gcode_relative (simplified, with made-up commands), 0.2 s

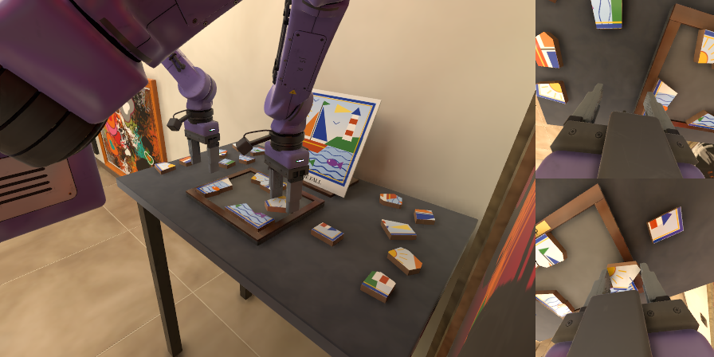R 458 -191 862, 0 -1 -100, -30 -95 1, 55. L 465 105 856, 1 0 -100, -1 -100 0, 75. Base. Camera 31 -531 1179, 66 60 -44, 68 -73 2

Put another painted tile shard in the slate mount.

T1 G91 G1 X17.9 Y46.8 Z-0.5 A0.4 B0.0 C-14.9 S48.5
T2 G91 G1 X-9.9 Y39.7 Z-0.7 A-0.1 B-0.5 C1.2 S74.8
